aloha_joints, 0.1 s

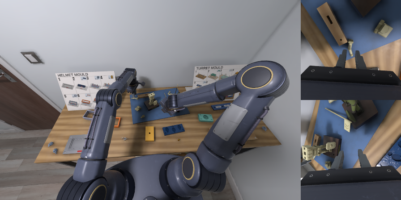R joints 16 30 25 126 88 -30 -41, 457 -182 114, 44 2 -90, -75 -54 -38, 39. L joints -18 81 -12 30 -7 74 80, 668 27 66, 0 -1 -100, -88 47 -1, 23. Torso joints 535. Base. Camera 49 -13 743, 62 -10 -78, -15 -99 0
[-0.317, 1.411, -0.217, 0.524, -0.121, 1.300, 1.389, 0.21, 0.278, 0.515, 0.428, 2.191, 1.541, -0.521, -0.707, 0.35, 0.535, 0.000, 0.000, 0.000]

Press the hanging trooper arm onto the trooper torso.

[-0.308, 1.463, -0.216, 0.443, -0.123, 1.335, 1.375, 0.21, 0.279, 0.515, 0.428, 2.191, 1.542, -0.520, -0.708, 0.35, 0.535, 0.000, 0.000, 0.000]
